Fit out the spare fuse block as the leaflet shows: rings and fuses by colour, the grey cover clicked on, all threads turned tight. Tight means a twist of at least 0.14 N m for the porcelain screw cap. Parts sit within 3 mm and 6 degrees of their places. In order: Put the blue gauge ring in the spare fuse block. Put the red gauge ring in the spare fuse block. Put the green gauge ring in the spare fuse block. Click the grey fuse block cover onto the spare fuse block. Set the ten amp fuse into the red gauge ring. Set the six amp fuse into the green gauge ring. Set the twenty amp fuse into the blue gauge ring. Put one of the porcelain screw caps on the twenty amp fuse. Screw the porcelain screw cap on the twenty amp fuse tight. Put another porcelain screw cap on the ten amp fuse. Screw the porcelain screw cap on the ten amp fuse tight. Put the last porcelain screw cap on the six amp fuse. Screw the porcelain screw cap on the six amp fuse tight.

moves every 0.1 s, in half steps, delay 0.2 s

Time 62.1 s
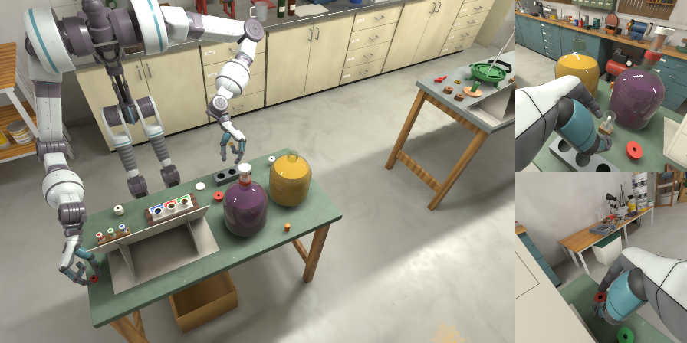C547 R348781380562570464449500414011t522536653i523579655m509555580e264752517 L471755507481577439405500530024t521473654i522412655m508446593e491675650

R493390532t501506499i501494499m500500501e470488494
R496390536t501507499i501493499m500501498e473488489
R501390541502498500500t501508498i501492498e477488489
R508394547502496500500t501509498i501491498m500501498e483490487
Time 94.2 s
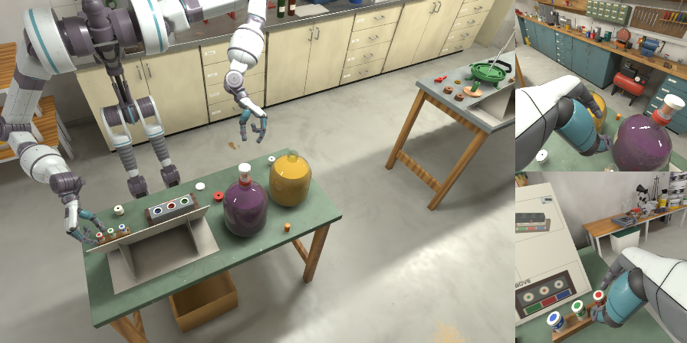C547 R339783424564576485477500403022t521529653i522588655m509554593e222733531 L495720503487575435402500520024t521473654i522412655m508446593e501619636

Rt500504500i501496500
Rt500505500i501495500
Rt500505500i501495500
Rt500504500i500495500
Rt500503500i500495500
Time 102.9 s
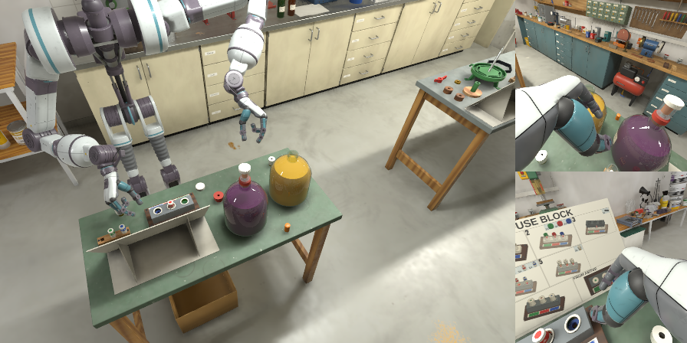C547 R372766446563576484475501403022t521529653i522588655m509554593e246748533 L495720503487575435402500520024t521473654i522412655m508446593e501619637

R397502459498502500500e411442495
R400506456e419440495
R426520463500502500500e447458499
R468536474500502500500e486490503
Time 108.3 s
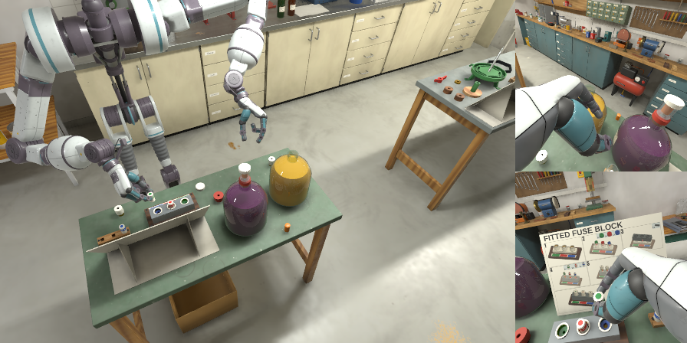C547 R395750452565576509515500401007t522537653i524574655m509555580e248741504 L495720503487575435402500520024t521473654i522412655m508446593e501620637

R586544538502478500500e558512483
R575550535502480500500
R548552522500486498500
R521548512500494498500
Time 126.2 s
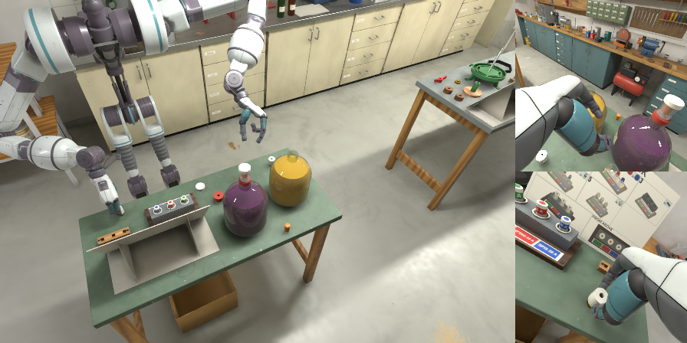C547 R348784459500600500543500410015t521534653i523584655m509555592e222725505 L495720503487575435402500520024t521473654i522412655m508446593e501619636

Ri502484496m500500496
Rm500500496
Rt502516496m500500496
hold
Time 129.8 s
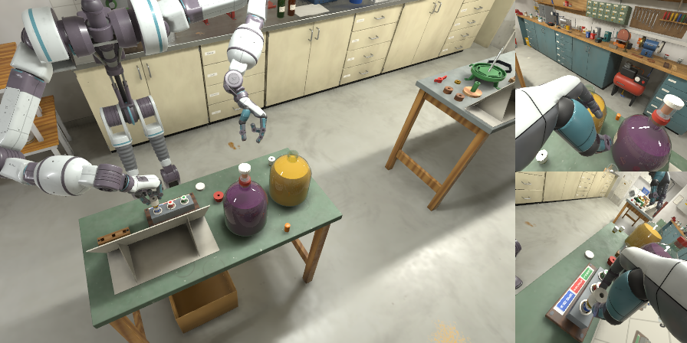C547 R394760453500600499577500564014t521536653i523584654m509555579e267709454 L495720503487575435402500520024t521473654i522412655m508446593e501619637

R500498502501400504500
R500498500501400504500
R500498502501404504500e594466473
R502498500498424502500e572456472
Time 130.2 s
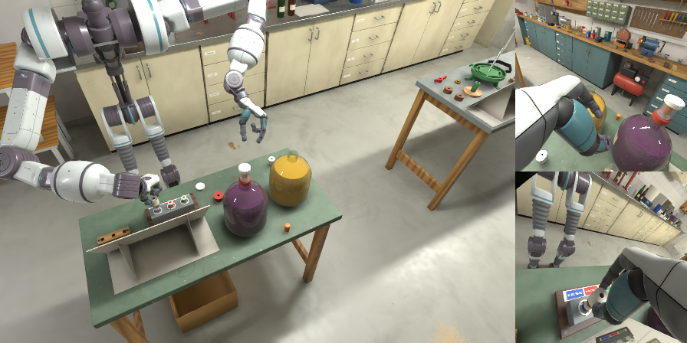C547 R394760453501600500517500599014t521536653i523584654m509555579e286705447 L495720503487575435402500520024t521473654i522412655m508446593e501620637

R502498500498448502500e550454475
R500498500498474502500
R498500500498490502500
R498502500
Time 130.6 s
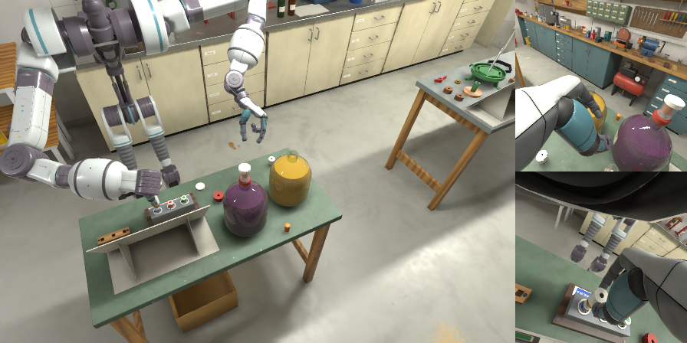C547 R395759453501600501464500593014t521536653i523584654m509555579e300697442 L496720503487575435402500520024t521473654i522412655m508446593e501619636

hold
R500502500500500502500
R502510498503500505500e509492496
R501520496508500507500e517488494
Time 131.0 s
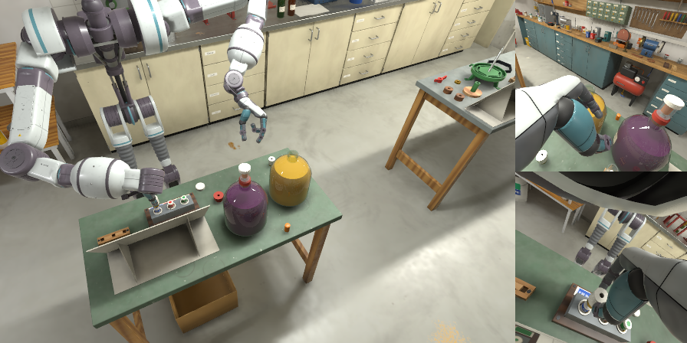C547 R394760453500600500459500591014t521536653i523584654m509555579e301696442 L495720503487575435402500520024t521473654i522412655m508446593e501619637

R503526495e513488495
R502528498e508492498
R500530498e504500501
R498530500t503516496m500501499
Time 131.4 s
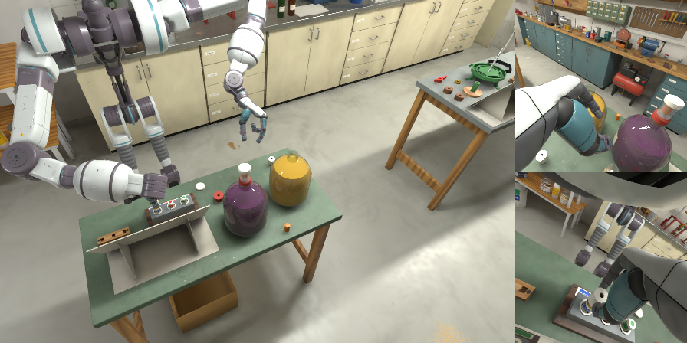C547 R395764452497600504459495591014t521536653i523584654m509555579e304694441 L495720503487575435402500520024t521473654i522412655m508446593e501619637

R498528502
R500518500
R500510498
R500504500
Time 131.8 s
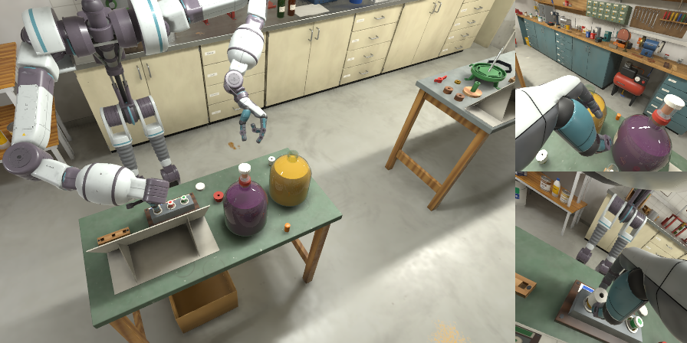C547 R394769452497600504460495591014t522535653i523584654m509556579e305696442 L495720503487575435402500520024t521473654i522412655m508446593e501619637

hold
hold
R500500500500496500500
R500498500500492500500
R500496500500490500500
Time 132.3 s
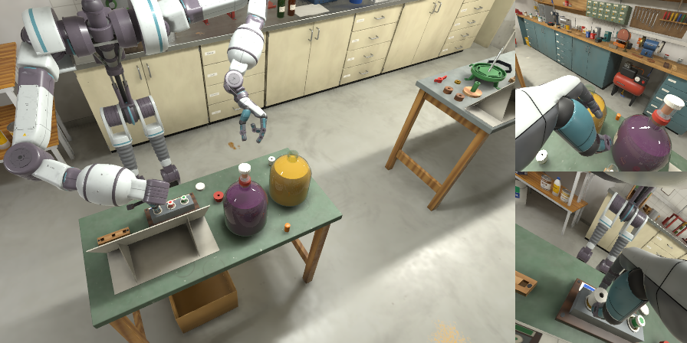C547 R394770452497600503459496591014t522536653i523584654m509556578e305696442 L495720503487575435402500520024t521473654i522412655m508446593e501619637

R500494500500492500500
R500494500500492500500
R500496500
R500500500500502500500
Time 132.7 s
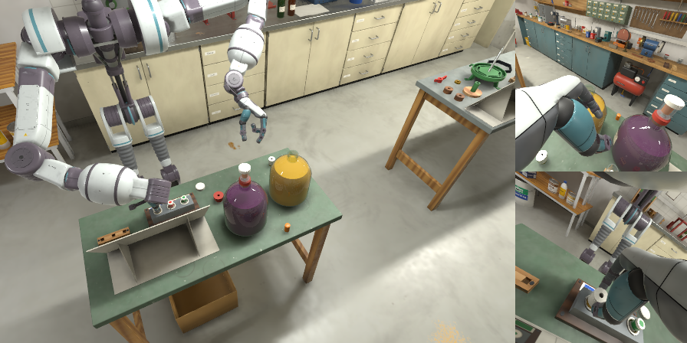C547 R394770452497600503454496589014t522535653i523583654m509556578e306696442 L495720503487575435402500520024t521473654i522412655m508446593e501619637

R500502500500512500500
R498506500500522500500
R498504498500530500500
R498502498500538500500
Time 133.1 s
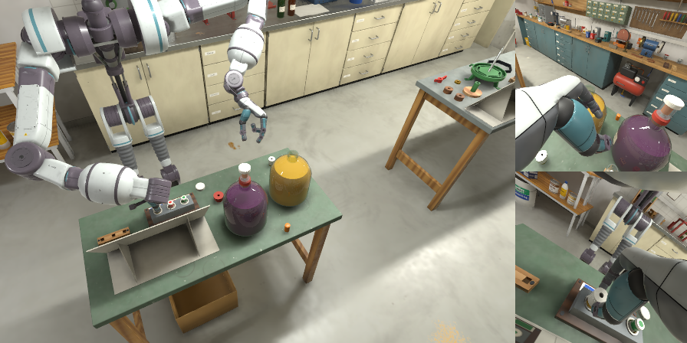C547 R395770452497600503455496589014t523535653i523583654m509556578e306696442 L495720503487575435402500520024t521473654i522412655m508446593e501619637

R498502500500542500500e460508503
R498502498500542500500
R498502498500544498500
R496502499500566498500
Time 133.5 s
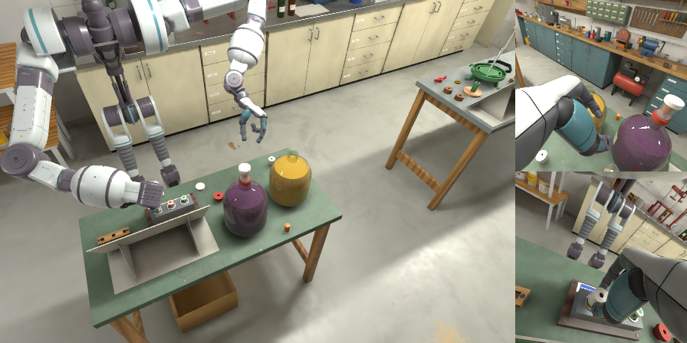C547 R394770452497600504479496598014t522535653i523583654m509556578e299698443 L495720503487575435402500520024t521473654i522412655m508446593e501619637

R496504501500588498500e399518516
R494504499500602498500
R494502499500604498500
R494504501499602496500
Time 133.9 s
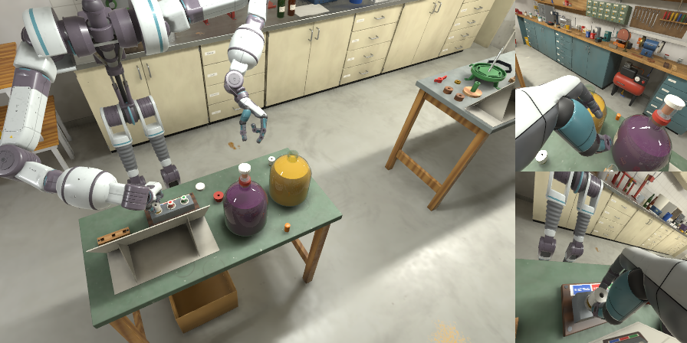C547 R394770452499600503524497597014t522535653i523583654m509556578e286700444 L496720503487575435402500520024t521473654i522412655m508446593e501619637

R495504503499598496500e397504533
R497504503499590496500
R497504503499582496500
R497504503497576497500
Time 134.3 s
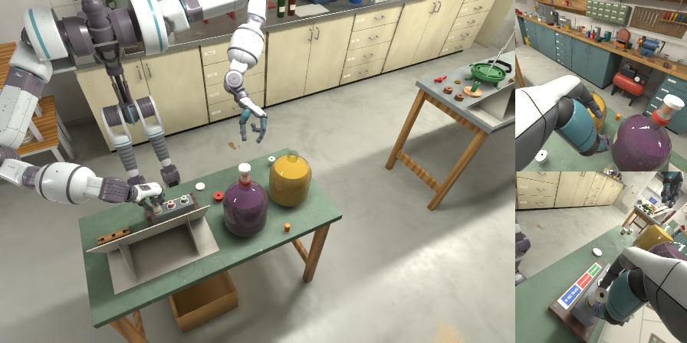C547 R394770452501600503582498557014t521536653i523584654m509556578e265702450 L495720503487575435402500520024t521473654i522412655m508446593e501619636

R497504503497574497500
R497504505498576498500
R499504504498578498500
R499506504498584498500
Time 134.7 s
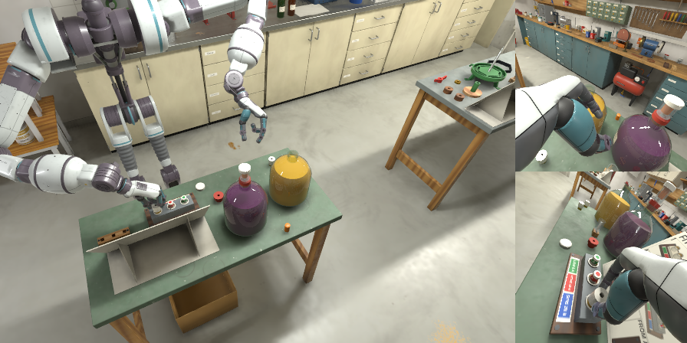C547 R394770452503600501600497506014t522536653i523584654m509556578e254705456 L495720503487575435402500520024t521473654i522412655m508446593e501619637

R499506504496592501500
R501506504496600501500
R501506504496604501500
R501506504496606501500
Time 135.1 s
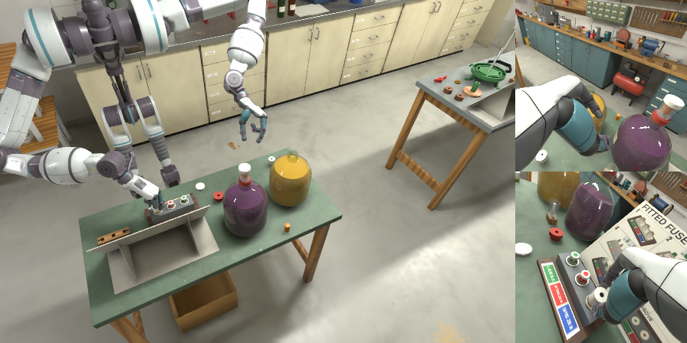C547 R393770453503600500582497442014t522536653i523584654m509556578e256725473 L495720503487575435402500520024t521473654i522412655m508446593e501619637

R503506503497608503500
R503506503497608505500e633576575
R503506503497602505500
R503506503497580505500
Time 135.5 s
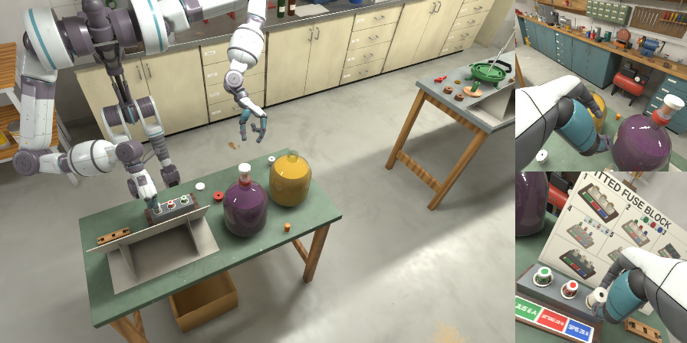C547 R394770453503600498530497405014t522536653i523584654m509556578e270740487 L495720503487575435402500520024t521473654i522412655m508446593e501619636

R503506503497554507500
R500506502497528507500t501515496i502484496
R500504502
hold
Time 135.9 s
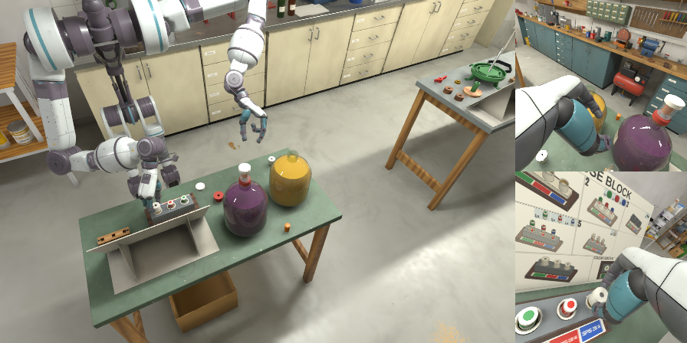C547 R394770453501600496474497404014t522536653i523584654m509556578e291749498 L495720503487575435402500520024t521473654i522412655m508446593e501619636

hold
R498504500502500502500t501511497i502488497
R498502498t500504499i500496499e497498495
R500502498504498499500t500499500i500501500e496496493
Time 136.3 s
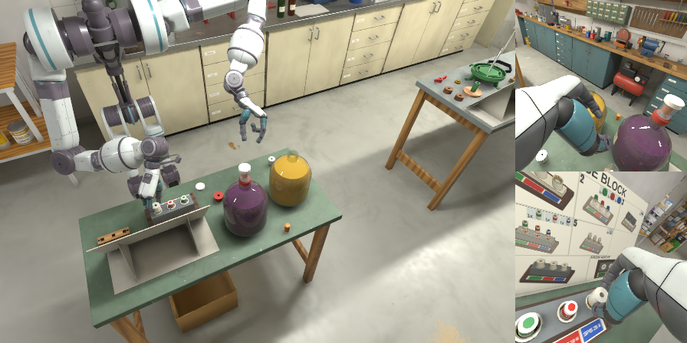C547 R394770453499600495470495405014t522536653i523584654m509556578e294749498 L495720503487575435402500520024t521473654i522412655m508446593e501619637

R500500498
R497498497504496499500i500501500
R497498497504494501500t500499500i500501500
R499496496502482502500t500498500i500503500
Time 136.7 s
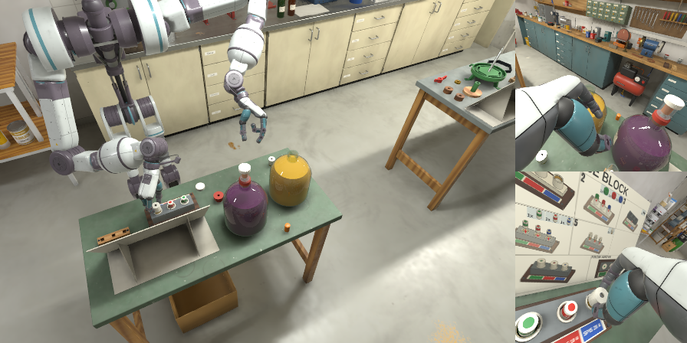C547 R394770453499600498470498404017t522534653i523586654m509556578e293749497 L495720503487575435402500520024t521473654i522412655m508446593e501619637

R501496496502462500500t500498500i500502500
R499498496502430500500e414470455
R500500498502404500500t500499499i500498500
R498500498502390500500t499500499e374434427
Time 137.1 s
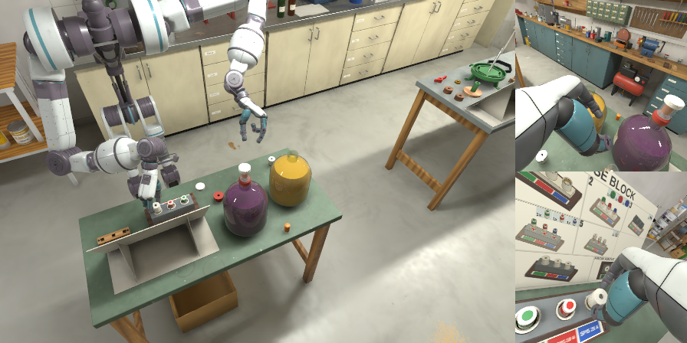C547 R394770452499600499484499401021t522531653i523588654m509556578e289747495 L496720503487575435402500520024t521473654i522412655m508446593e501619637

R500498500503386497500i500499500
R500498500505384497500t499501500e392406419
R502498502505386497500t500501500
R500496498505394497500t500499500m500499504
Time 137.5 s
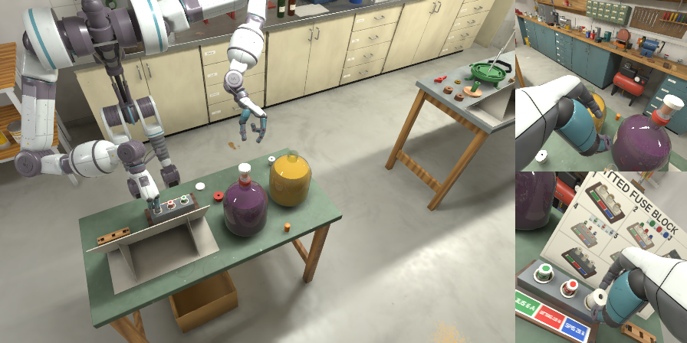C547 R394770452497600499553500415021t522530653i523586654m509556578e267735481 L495720503487575435402500520024t521473654i522412655m508446593e501619636

R500498500505402497500t500498500i500501500m500499506
R500498500505410497500m500499506
R502500500505414497500m500499507
R502500500506414499500m500500507
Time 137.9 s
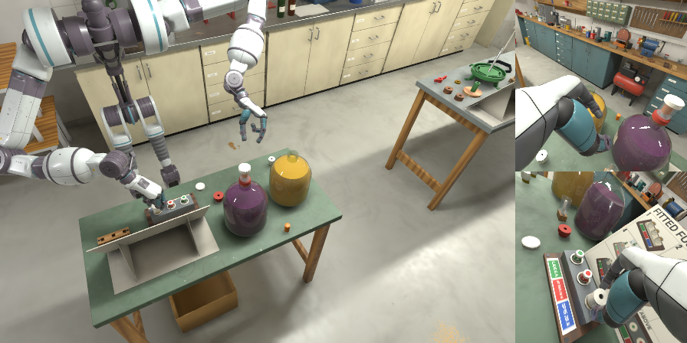C547 R394770453497600498597502474021t521530653i523587654m509555582e256717465 L495720503487575435402500520024t521473654i522412655m508446593e501620637

R502498500506414499500m500500506
R502498502506412499500
R502500502504408501500i499501500m500500502
R502500502504400501500
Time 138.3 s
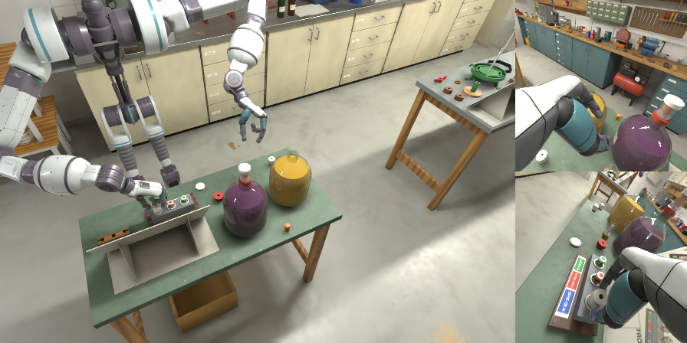C547 R394770452499600499591501541022t521529653i523587654m509554591e262705453 L495720503487575435402500520024t521473654i522412655m508446593e501620637

R502500502502392502500
R502500502503386503500
R503500503503384503500e624474467
R503500503501384504500
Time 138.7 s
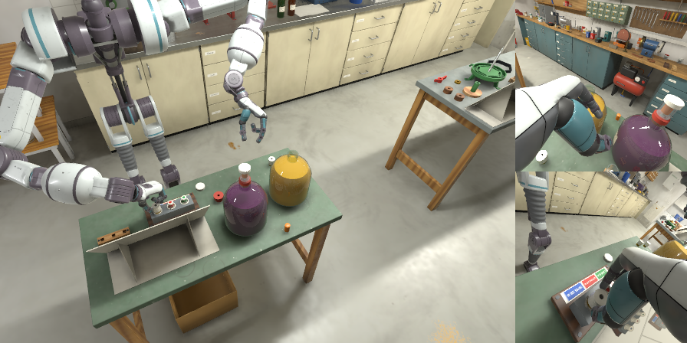C547 R394770452501600499551501586022t521529653i522588654m509554592e276703448 L495720503487575435402500520024t521473654i522412655m508446593e501620637

R502500502501394504500
R502498502501420504500
R500498500499450504500
R498500500499476504500
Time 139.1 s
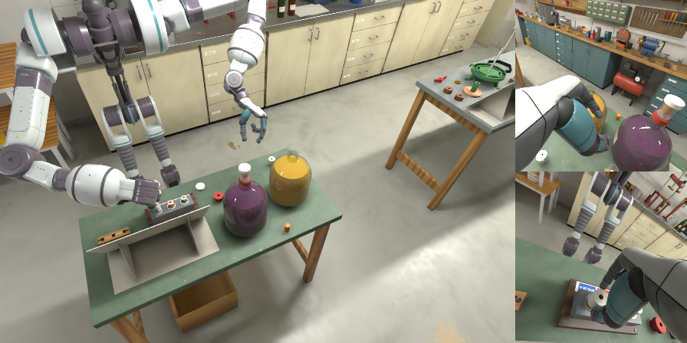C547 R394770453501600501467500595022t521529653i522588654m509554593e301698443 L495720503487575435402500520024t521473654i522412655m508446593e501619636

R500500500
hold
hold
Rt500501500i500499500
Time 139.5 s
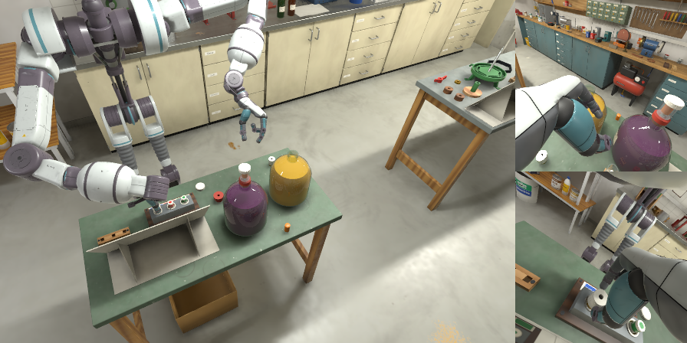C547 R394770453499600500453499588022t521529653i522588654m509554593e304697442 L495720503487575435402500520024t521473654i522412655m508446593e501619636

R500502502498502498500t500504500i500496500
hold
Ri500496500
Rt500498500i500496500
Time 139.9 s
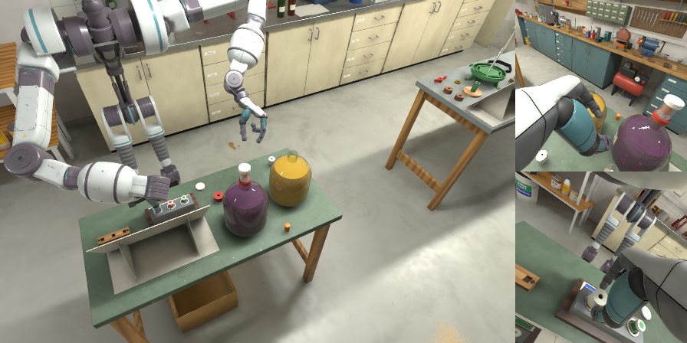C547 R394770453499600500454500589020t521530653i522587655m509554593e304697442 L495720503487575435402500520024t521473654i522412655m508446593e501619636

R500500500500502500500i500496500
Ri500496500
R500500500500504500500t501505500i501496499m500500499
R500500500500514500500t501512498i501490497m500500496
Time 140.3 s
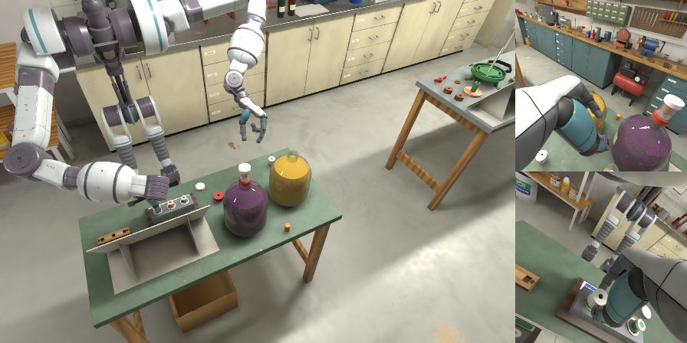C547 R394770453500600499454501589018t521530653i523583655m509554593e303697442 L495720503487575435402500520024t521473654i522412655m508446593e501619636

R500500498500532500500t501516497i502485496e476502501
R500500498500564498500i502486496m500500496
R500498498500594498500t502516496i502485496m500500496
R500500498502612498500m500500496e392526520
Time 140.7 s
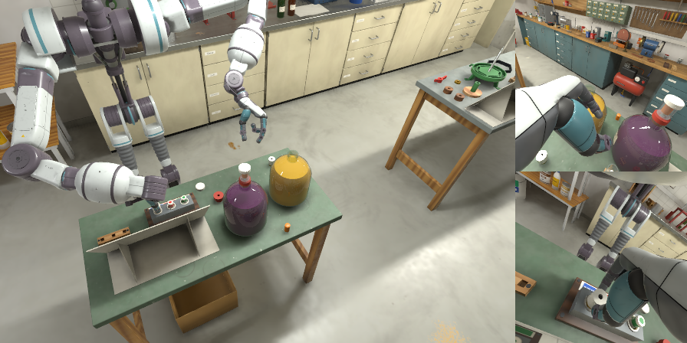C547 R394771453499600499464501593015t521532653i523581654m509555589e301698443 L495720503487575435402500520024t521473654i522412655m508446593e501619637

R500498498502614498500m500500496
R498498498501614496500m500500496
R498498498499610496500
R498498500499602496500m500500496
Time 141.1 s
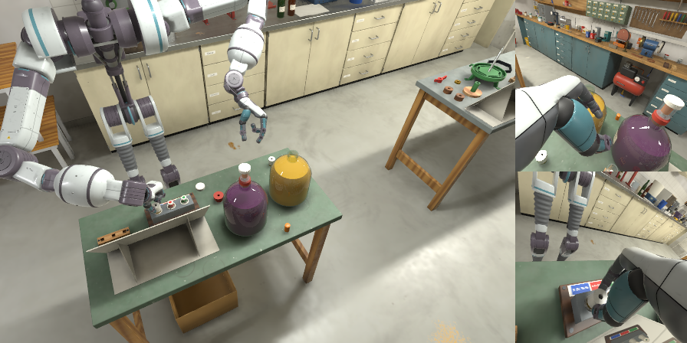C547 R395771453498600499535501594015t520533653i523581654m509555584e283702446 L495720503487575435402500520024t521473654i522412655m508446593e501619637

R498498500499592496500
R498498500499586494500
R498498500497584497500
R498498500497584497500t504515497m500501499
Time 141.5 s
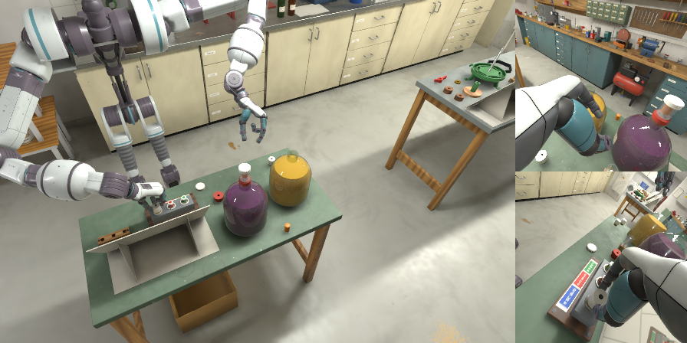C547 R394770452498600500591502541015t520533653i523581654m509555579e261706454 L495720503487575435402500520024t521473654i522412655m508446593e501619637

R498498502497584497500
R498498502498588498500
R500498502498592498500
R500500502496600499500
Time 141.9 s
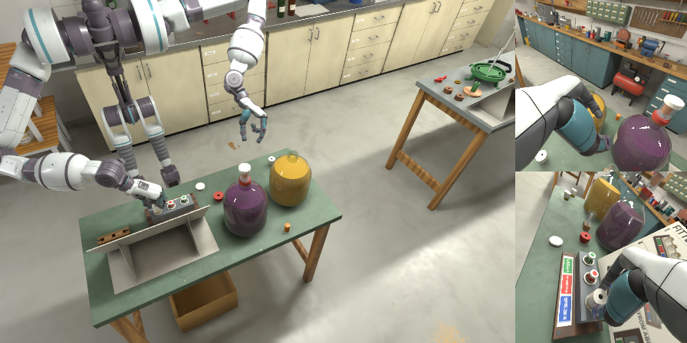C547 R394770452499600501598501483015t520533653i523581654m509556578e255715463 L495720503487575435402500520024t521473654i522412655m508446593e501619637

R500500502496610499500
R500500502496616501500e585596580
R501500504497616503500
R501500504497616503500
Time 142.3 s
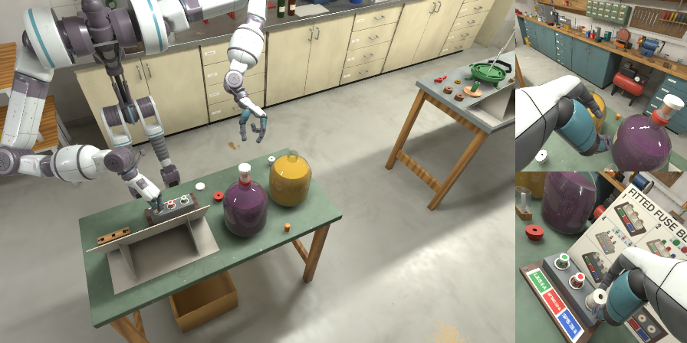C547 R394770452500600501570501429015t521533653i523581654m509556578e260729475 L495720503487575435402500520024t521473654i522412655m508446593e501619637

R501500504497612503500e635566573
R501500504497590505500
R503500503497560505500
R503500503497530505500
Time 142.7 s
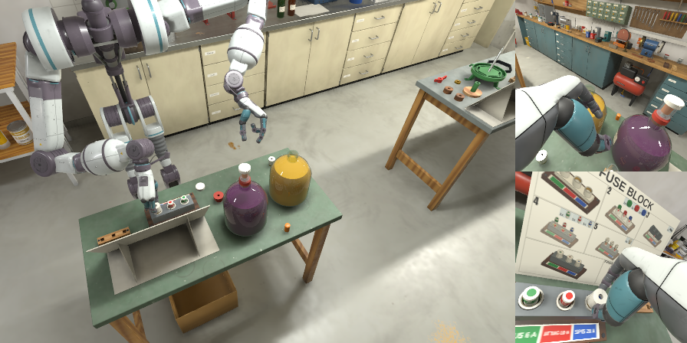C547 R394770452502600501497501400015t521533653i523581654m509556578e282745491 L495720503487575435402500520024t521473654i522412655m508446593e501619637

hold
R502500502498502502500
hold
Rt503512497i502488497
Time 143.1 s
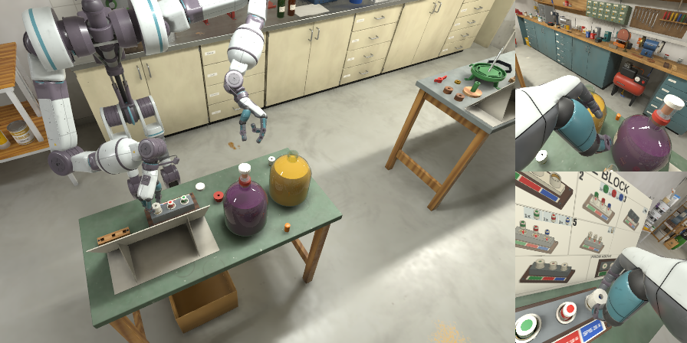C547 R394770452500600500470500405015t521533653i523581655m509556578e293748496 L495720503487575435402500520024t521473654i522412655m508446593e501619637

Rt501505499i500495499
Rt500499500i500500499
Ri500500499
R500500500500498500500t500499500i500500499
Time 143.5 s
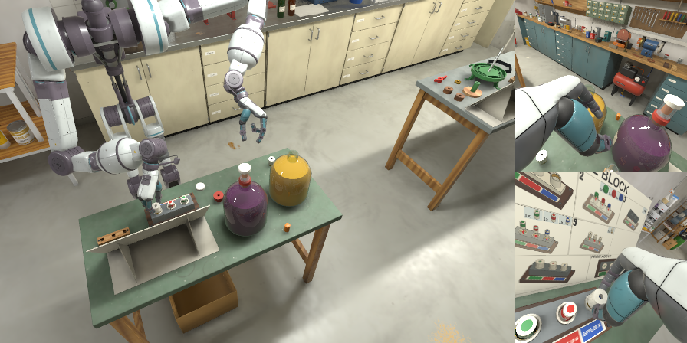C547 R394770452500600499470500405016t520533653i523582655m509556578e293748496 L495720503487575435402500520024t521473654i522412655m508446593e501619637

R500500500500496500500t500499500i500500501
R500500500500494500500t501497500i500502500
R500500500500482500500t501495500i500503500
R500498498500466500500t500497500e457484473
R500498498500434500500t500499500m500499503
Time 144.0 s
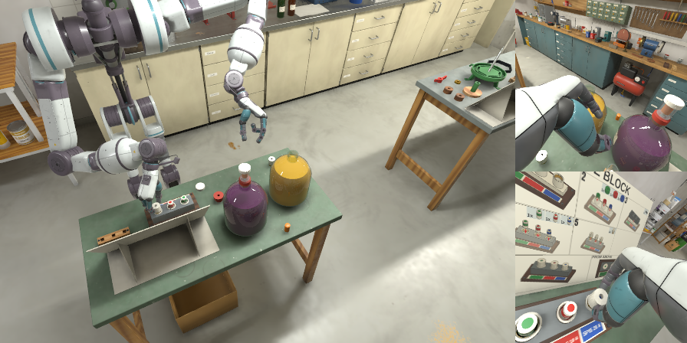C547 R394770453500600499472500404019t520531653i523584655m509556578e292748496 L495720503487575435402500520024t521473654i522412655m508446593e501619637

R499498496500406500500i499501500m500499507e388450436
R500500498502390500500m500501508
R500498498504386499500t501500500i500501500m500500508e381418422
R500498500503386497500m499500507
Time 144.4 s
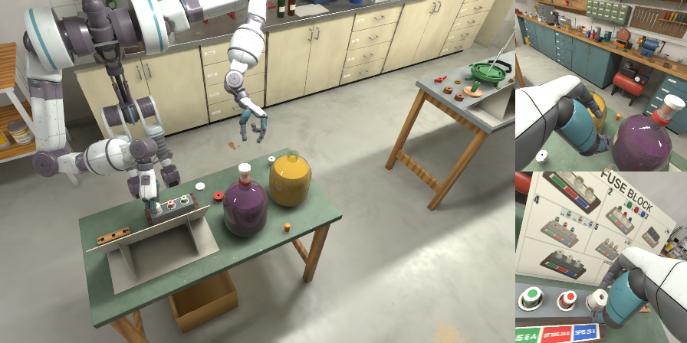C547 R394770452498600499524499403023t521528653i522587654m509555583e273739484 L495720503487575435402500520024t521473654i522412655m508446593e501619636

R500496500503386497500m499500503
R500498500505394497500m500500502e440400421
R502496498505402497500m500500502
R500498498505410497500
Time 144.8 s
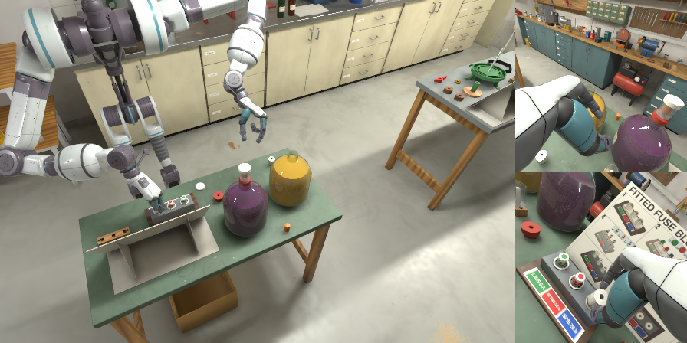C547 R394771453497600498581501441023t521528653i523588654m508555591e259725472 L495720503487575435402500520024t521473654i522412655m508446593e501619636

R500498500505414497500
R502498498506418499500m500500501
R503498497504418499500
R502500500504416499500
